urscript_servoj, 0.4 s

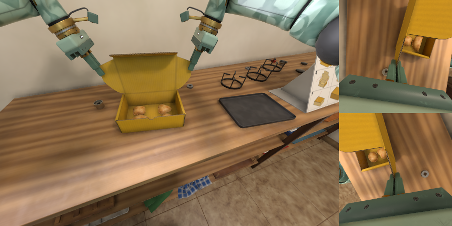R joints 134 25 -107 57 -86 105 -88, 668 -164 182, 3 31 -95, 100 -8 1, 2. L joints 131 25 -103 52 -92 111 -95, 675 179 182, 2 -32 -95, -100 -4 0, 2. Torso joints 156. Base. Camera 236 -12 369, 70 -11 -70, -15 -99 0
servoj([2.3330, 0.4323, -1.8742, 0.9900, -1.4987, 1.8355, -1.5352]) # right
rq_move(249) # right
servoj([2.2826, 0.4301, -1.7928, 0.9064, -1.6035, 1.9316, -1.6644]) # left
rq_move(249) # left
set_torso([0.156])
set_base([0.000, 0.000, 0.0000])

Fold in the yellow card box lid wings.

servoj([2.3514, 0.4935, -1.8524, 1.1337, -1.5169, 1.7499, -1.2553]) # right
rq_move(255) # right
servoj([2.2925, 0.5050, -1.7581, 1.0708, -1.6208, 1.8414, -1.3656]) # left
rq_move(255) # left
set_base([0.000, 0.000, -0.0001])
